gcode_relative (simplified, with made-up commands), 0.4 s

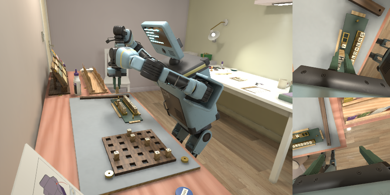R 365 -350 1257, 0 0 -100, 0 -100 0, 110. L 462 -59 1138, 0 0 -100, -100 0 0, 16. Base. Camera 761 1087 1509, -38 -86 -35, -92 39 4

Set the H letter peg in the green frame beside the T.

T2 G91 G1 X-9.5 Y-24.4 Z-45.5 A0.0 B0.0 C0.0 S0.4
